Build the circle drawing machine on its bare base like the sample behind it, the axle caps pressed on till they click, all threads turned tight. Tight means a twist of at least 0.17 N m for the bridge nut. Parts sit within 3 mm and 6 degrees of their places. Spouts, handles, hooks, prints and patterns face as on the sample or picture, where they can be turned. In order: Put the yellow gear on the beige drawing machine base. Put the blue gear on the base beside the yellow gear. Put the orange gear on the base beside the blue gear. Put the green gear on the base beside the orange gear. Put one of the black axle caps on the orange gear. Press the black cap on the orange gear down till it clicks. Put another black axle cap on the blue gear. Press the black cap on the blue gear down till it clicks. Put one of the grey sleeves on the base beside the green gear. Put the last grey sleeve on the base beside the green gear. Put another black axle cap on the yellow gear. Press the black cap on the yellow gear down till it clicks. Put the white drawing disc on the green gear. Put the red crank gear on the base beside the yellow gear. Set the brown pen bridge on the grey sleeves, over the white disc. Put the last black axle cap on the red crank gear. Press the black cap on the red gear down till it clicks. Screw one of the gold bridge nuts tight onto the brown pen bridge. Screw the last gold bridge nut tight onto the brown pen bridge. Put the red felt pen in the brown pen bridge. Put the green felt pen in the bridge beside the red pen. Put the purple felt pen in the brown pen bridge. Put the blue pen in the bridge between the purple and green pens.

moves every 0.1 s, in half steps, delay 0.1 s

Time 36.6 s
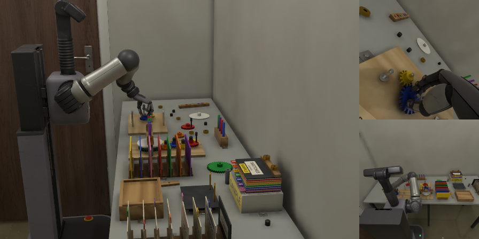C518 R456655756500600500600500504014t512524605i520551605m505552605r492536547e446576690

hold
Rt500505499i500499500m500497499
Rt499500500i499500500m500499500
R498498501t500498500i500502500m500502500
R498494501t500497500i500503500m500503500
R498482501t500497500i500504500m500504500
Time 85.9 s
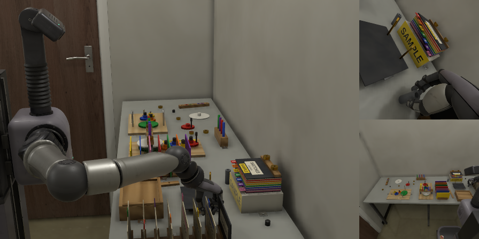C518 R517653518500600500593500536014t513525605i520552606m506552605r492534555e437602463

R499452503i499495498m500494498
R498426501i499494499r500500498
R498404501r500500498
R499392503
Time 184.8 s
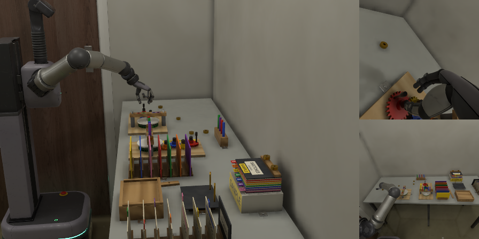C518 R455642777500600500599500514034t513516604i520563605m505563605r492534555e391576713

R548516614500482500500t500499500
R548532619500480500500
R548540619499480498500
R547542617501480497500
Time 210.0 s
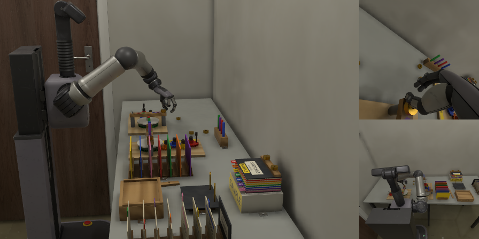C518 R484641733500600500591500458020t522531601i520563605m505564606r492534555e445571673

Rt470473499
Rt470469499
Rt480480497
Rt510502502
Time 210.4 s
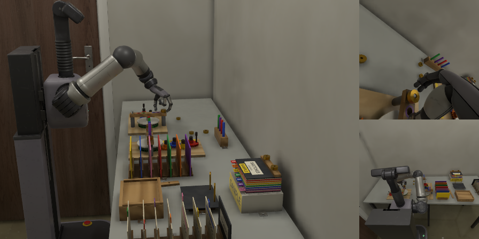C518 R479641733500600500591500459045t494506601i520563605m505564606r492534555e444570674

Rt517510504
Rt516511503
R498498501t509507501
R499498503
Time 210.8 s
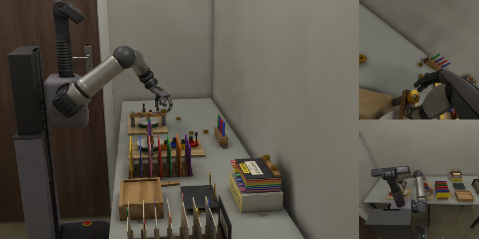C518 R479641734500600500591500459038t510513605i520563605m505564606r492534555e444570674

R499498503
hold
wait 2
R498502501500498500500t500504499i500498500m500498499
R498504501500494500500t500509499i500496500m500496499r500500499
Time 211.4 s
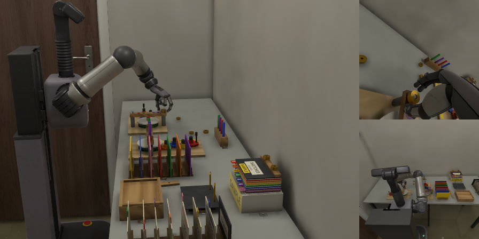C518 R480641734500600500591500459036t513515605i520563605m505564606r492534555e444570674

R497504499500488500500t500503500i500498500m500498500r500500501
R497502499500480500500t500498500r500500501
R498500501500458500500i500501500
R498498501500432500500
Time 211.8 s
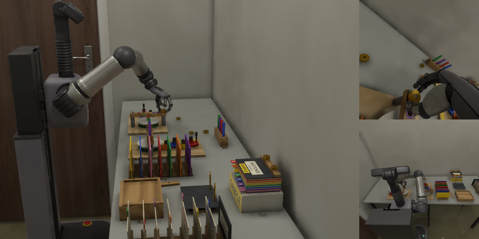C518 R479642734500600499593500464029t513519604i520561605m505561605r492534556e445570673

R500498500500412500500t500499500
R499498498500408500500
R497498499500432500500
R498498501502462499500
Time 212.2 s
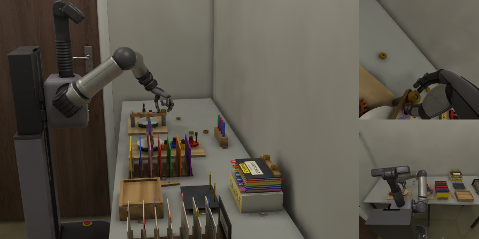C518 R480642734500600499600500504032t512517604i520561605m505562605r492534556e446570663

hold
hold
hold
hold
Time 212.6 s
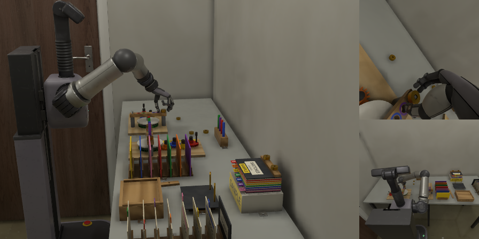C518 R479641734500600500598500521032t512517604i520561605m505562605r492534556e447571658

hold
hold
R497500499
hold
hold
R500500500
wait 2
Rt500505500i500495500m500495500
hold
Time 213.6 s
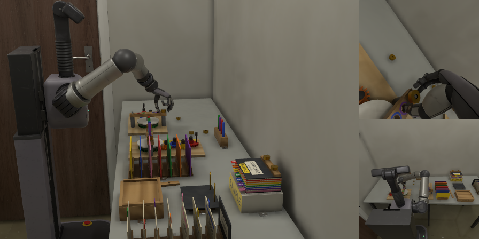C518 R479642734500600500598500521032t512517604i520561605m505561605r492534556e447571658

R498498501500502500500t500505500i500495500m500495500
Rt500504500i500495500m500495500
R498498501500504500500t500499500i500495500m500495500
Ri500495500m500499500
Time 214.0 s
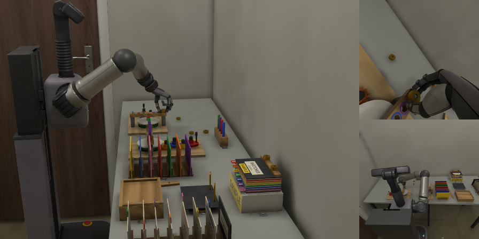C518 R479642734500600500598500520021t513521605i520555606m505555606r492534556e447571658

R498500501500504500500t500503499i500499499m500498499
R498500501500506500500t501509498i499497498m500496498r500500498
R498500501499518498500t501514497i499494498m500493497
R498498501499536498500t501510498i499495499m500495498r500500497
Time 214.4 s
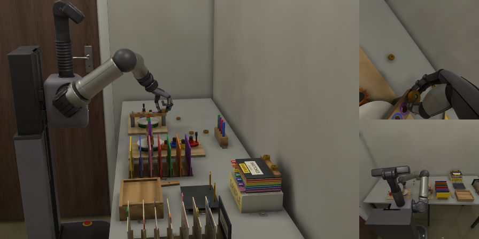C518 R479642734500600500598500517019t513522604i520553605m506554605r492534555e447571659

R498498501498570501500m499495498
R500498500500602500500r500500498
R498498501500626500500r500500498
R497498499499636498500r500500498
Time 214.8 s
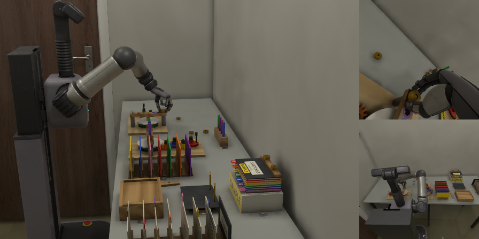C518 R480642734500600500598500478018t512523604i520552605m505554605r492534552e446570667

R497498499499638498500
R496498501500634500500m500494498r500500498
R496498501500610500500
R494498502500584500500
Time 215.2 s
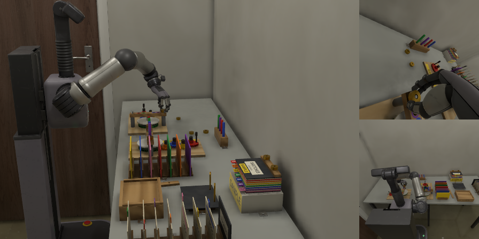C518 R480642734500600500556500417018t511523604i520552605m505555605r492534550e444574683

R496498501498564501500t504510497i499495498m500492497r500501498
R496498501500552500500t504511497i499494498m500491497
R496498501500536500500t505512497
Rr500501499
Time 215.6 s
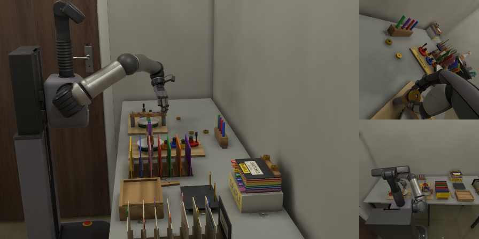C518 R480642734499600500522500402017t510524604i521552605m506555606r492535548e444580690

Rm499490496
hold
hold
R497498502500496500500t503506499i499497499m500495498
R497498502500492500500t500501500i500499500m501500500
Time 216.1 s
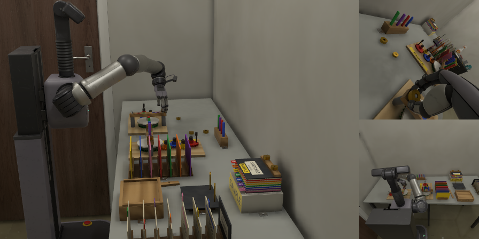C518 R480642734500600500516500401017t510524604i521552605m506555606r492536547e444581691

R497498502500488500500t500498500i500502500m500502500
R497500502500480500500t500497500i500503500m500502500
R497500499500456500500t500496500i500503500m500503500
R497500499500430500500t501495500i499506500m500505500r500499502
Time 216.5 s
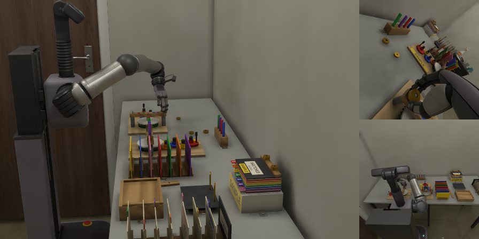C518 R480642734499600499521499402022t510522604i521555605m506558606r492536547e444581691

R499498498500410500500t502496500i499506499m499504499r500499504
R500498500500400500500i499504499m499501499r500498505
R500498500500398500500i499501500r500499505
R498498501500402500500r500499504e500464433
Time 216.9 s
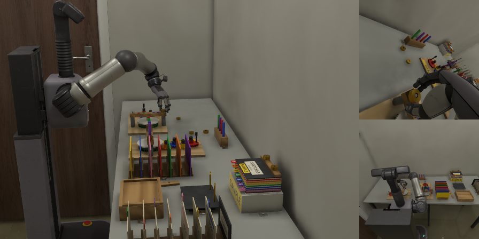C518 R479642734500600499560500420031t511518604i520561605m505562605r492534551e444575684

R497498499500430500500r500500503
R497498499500460500500t501500500
hold
hold
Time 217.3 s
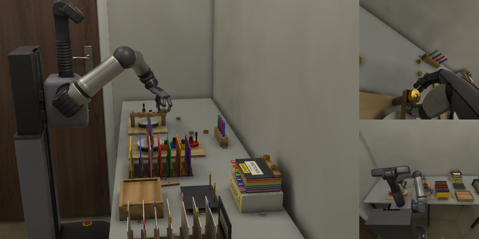C518 R479642734500600499588500453031t512517604i520561605m505562605r492534555e444571676

hold
R498498501
Rt500504500i500496500m500495500
R498498501500502500500
Ri500496500m500495500
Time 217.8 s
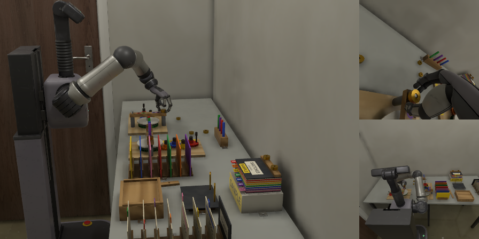C518 R479642734500600499589500454027t513519604i520559605m505559605r492534555e444570675

R500500500500504500500t500503500i500496500m500495500
Ri500496500m500495500
R498500501500504500500t500503501i500496500m500501500
Rt500498500i500495500
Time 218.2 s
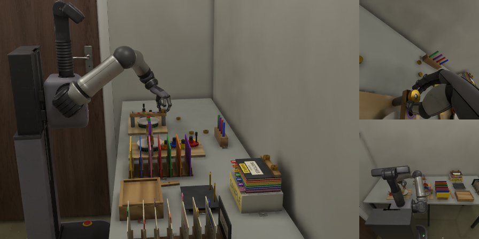C518 R480642734500600499588500453021t513522604i520555605m505555606r492534555e444570676

R498500501500504500500t500501500i500499500m500498499
Rt501511497i499495498m500492498r500500499
R498500501500504500500t502520494i498491497m499488496r500500497
R498498501500512500500t501517495i499492497m499490497
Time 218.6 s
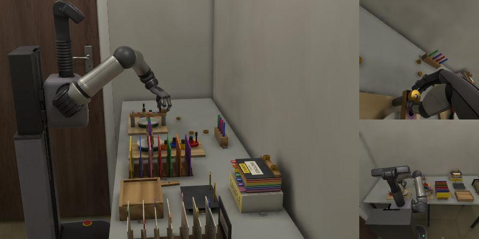C518 R480642734500600499587500451018t513523604i520553605m505555605r492534555e444571676

R497498499500526500500t502519494i499491497m499489496
R497498499500540500500r500500498
R497498499500548500500t502519493m500488495r500500498
R498498501500552500500m500489495r500500498
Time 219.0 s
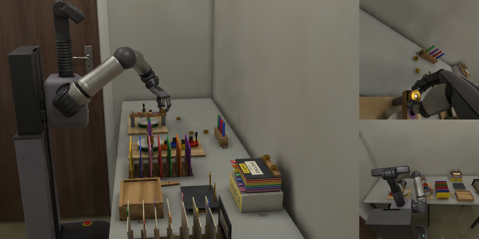C518 R480642734500600499579500439017t512524604i520552605m504555605r492534552e444571678

R497498499500552500500t504521493i498490497m500488495r500500498
R497498499500554500500t506523491i498489496m500486494r500500498
R497498499500554500500t507526490i498488496m500484493r500501498
R496498501500554500500t508526489
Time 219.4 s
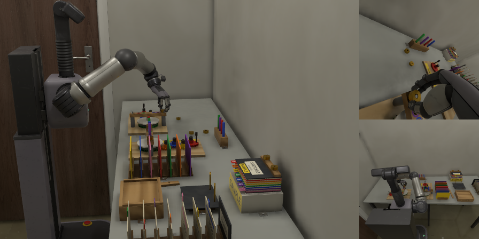C518 R480642734499600500559500419016t509525604i521551605m506555605r492534549e444574684

R496498501500554500500t509526489r500501499
R496498501500554500500t511526489i497490496m498484492r500501499
R496498501500554500500
R496498501500544500500
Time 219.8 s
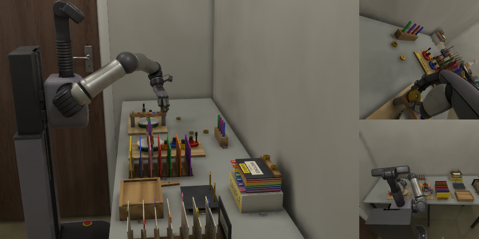C518 R480642734499600500533500405015t508525603i521551605m506556606r492535548e444578689

Rt512525490m498482492r500501499
R493498500500514500500
hold
hold
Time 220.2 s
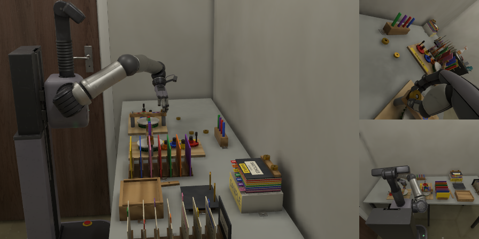C518 R480642734500600500518500402014t514526604i521550604m505556606r492536547e444581691

hold
R493500500500498500500t503519493i498492497m499486494
R493500500500494500500t501506498i499497499m500495498
R493500500500488500500t500499500i500501500m500501500
R493500500500480500500t500498500i500502500m500502500
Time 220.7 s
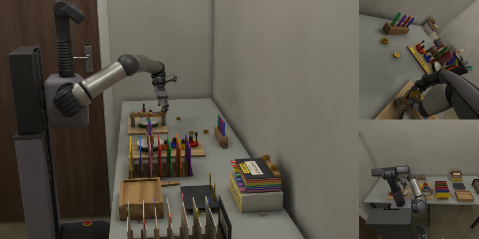C518 R480642734500600500518500402015t514525604i521551605m505556606r492536547e444581691

R496500501500446500500t500497500i500503500m500503500
R496500501500410500500t500496500i500503500m500504500
R497498499500380500500t499494500i500508500m500505499r500499504
R497498499500374500500i499509500m500502499r500497505
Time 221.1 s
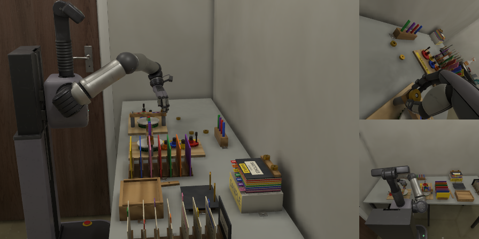C518 R480642734500600500541500409022t514522604i521555605m505560606r492536547e444578688

R498498501500406500500t499497501r500498506
R497498502500446500500i499502500r500499505
Ri499499500
Rr500500502
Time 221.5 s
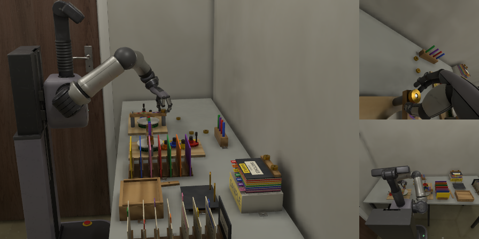C518 R479642734500600500583500444032t513517604i521563605m505562605r492534553e445572678

hold
Rr500500501
Rt499506500i500496501m500496501
R500498500500502500500
Rt499501499i500496500m500495500
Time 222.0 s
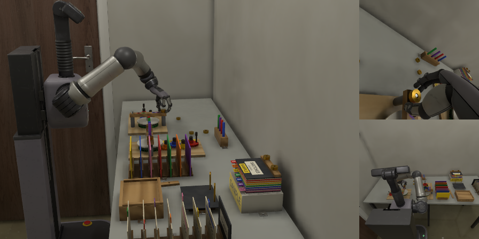C518 R479642734500600500585500447031t513518605i520561605m505561605r492534555e445571677

R499500498500504500500t499500499i500494499m500500499
Ri500494499
R498500501500504500500i500495500
Rt500504500i500499500m500498500
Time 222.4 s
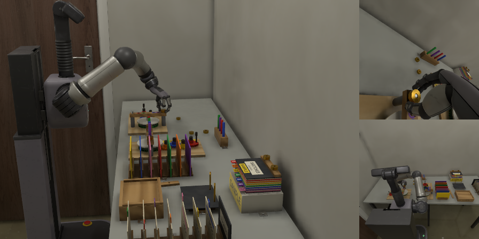C518 R479642734500600500584500445025t513519604i520555605m505560605r492534555e445572677

R498498501500504500500t501515496i499494498m500492498r500500498
R498498501500510500500t502525492i498489496m500487496
R498498501500524500500t502522492i498489496r500500497
R499498498500536500500t502517495i498490497
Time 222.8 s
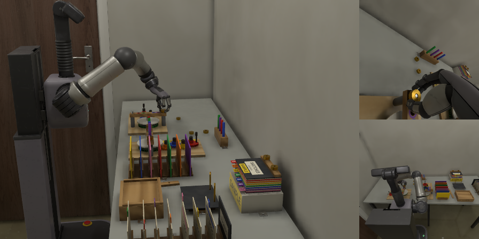C518 R479642734500600500582500443017t513524603i520553605m505556604r492534554e445572678

R499498498500544500500r500500498
R497498499500548500500t502517494r500500498
R497498499500548500500t503521492i498489496m499490496r500500498
R494498499500548500500t504523491i498488496m499488496r500500498
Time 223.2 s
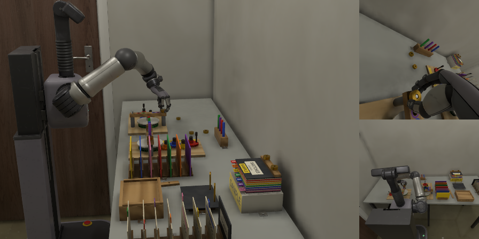C518 R480642734500600500569500427016t512525604i520552605m506556604r492534551e444574682

R494498499498548501500t505525490m499487495r500500498
R493498497498550501500r500500498
R493498497498550501500t507524490m499486494r500501498
R492498495500550500500t509524490m499485494
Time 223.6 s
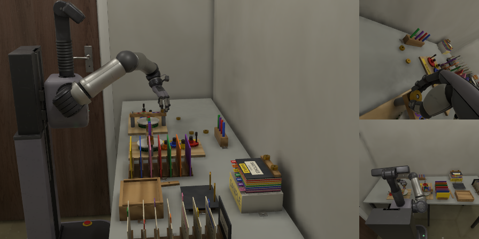C518 R480642734500600500547500412015t508526603i520550605m506557605r492534549e444577687

R491498497500550500500
R491498497500542500500
Rt506526489i498490496m498481492r500501499
Rt500522490i498490496m498484494
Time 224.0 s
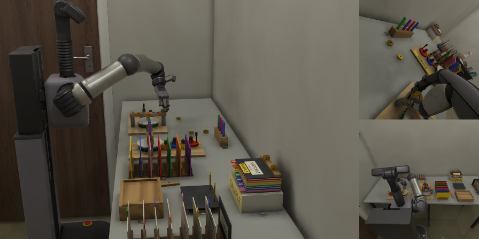C518 R481642734500600500523500403009t516530602i519547604m507557605r492535548e445581691

hold
Rt496515493i499490496m498485494
hold
Rt497514493m498485494
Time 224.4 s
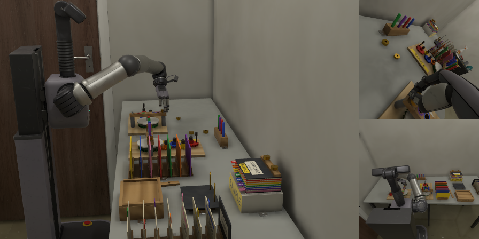C518 R482642733500600500517500401000t520538600i520545604m507554605r492536547e445581691

Rt495507497i498497498m498490496r500500502
R485494503t493491502i499509501m499501499r500498505
R485490503t491479504i500516502m499508500r500499506
R485484503t490478503i501517501m499509500
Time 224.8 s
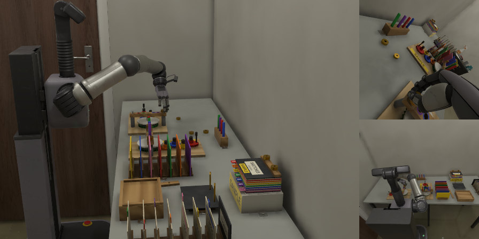C518 R481642733500600500517500401006t522534601i520550604m506556605r492535550e445581691

R489478502t489479502i500513500m499508500r500499504
R500478500t495490500i500505500m500503500r500499503
R503484501t499498500
R500490500t501503500
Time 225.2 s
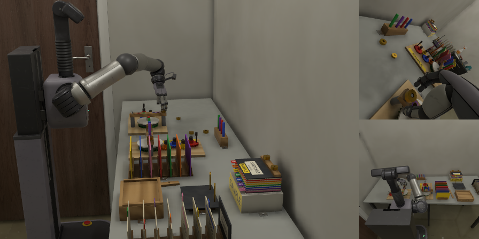C518 R479639734500600500517500402040t511512604i520565605m505564605r492534555e444580691

hold
hold
hold
R499512498
R498522497
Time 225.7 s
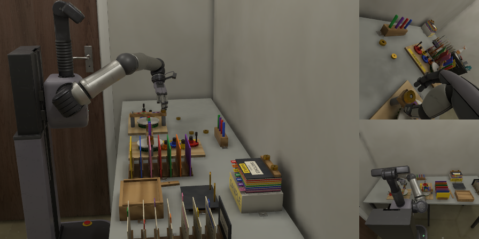C518 R479638734500600500517500402036t512515604i520564605m505564605r492534555e444580691

R498522497e501504502
R499514498e499500503
hold
hold
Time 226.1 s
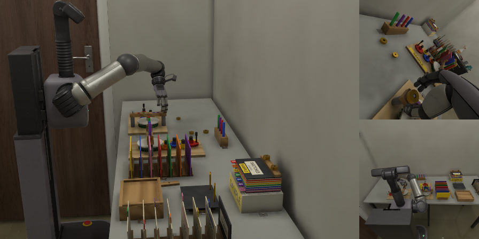C518 R479641733500600500517500402036t512515604i520564605m505564605r492534555e444580691

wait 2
R497498499t501498500i500501500m500501500
R497496499
hold
R500492500
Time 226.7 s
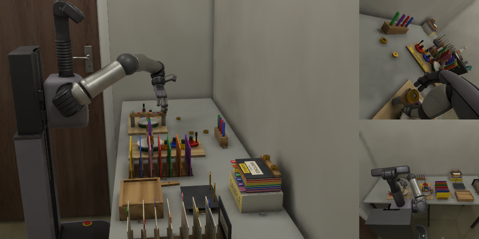C518 R479641733500600500517500402038t513514604i520565605m505565605r492534555e444580691

R500480500
R502466499500496500500
R516456492500482500500
R537456483500462500500
